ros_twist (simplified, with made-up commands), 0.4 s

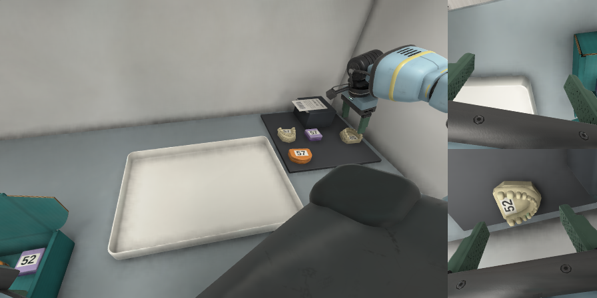R 357 -774 935, -13 -22 -97, 87 -49 -1, 87. L 362 133 985, 1 -25 -97, 77 62 -15, 110. Base. Head -37 44. Camera 156 -49 1366, 58 -43 -69, -60 -80 0

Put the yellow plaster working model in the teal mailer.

right_twist: {linear: {x: -0.016, y: -0.022, z: -0.107}, angular: {x: 0.00, y: 0.00, z: 0.00}}
right_gripper: {position: 0.087}
left_twist: {linear: {x: 0.000, y: 0.000, z: 0.000}, angular: {x: 0.00, y: 0.00, z: 0.00}}
left_gripper: {position: 0.110}
cmd_vel: {linear: {x: 0.000, y: 0.000}, angular: {z: 0.000}}
head: {pan: 0.00, tilt: 0.00}
